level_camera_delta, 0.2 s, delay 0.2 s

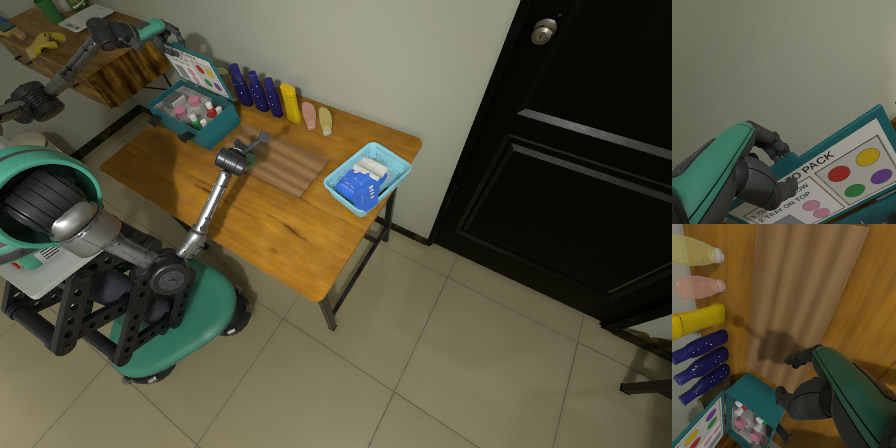R -354 673 715, -49 7 87, 28 96 8, 43, tips 18 50 120, 21 107 124, 4 110 125, -10 40 66, -22 39 59. L -568 546 1035, 24 89 38, -49 45 -74, 19, tips 15 -30 124, 24 -64 125, 7 -64 125, -10 -40 66, -21 -39 60. Base. Camera 1528, -6 86 51, 100 7 0

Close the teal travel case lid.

R500500500500500500499t500500500i500502500m500500500r500500500l500500500 L494502491502500499500t500500500i500500500m500500500r500500501l500500500 B500500500
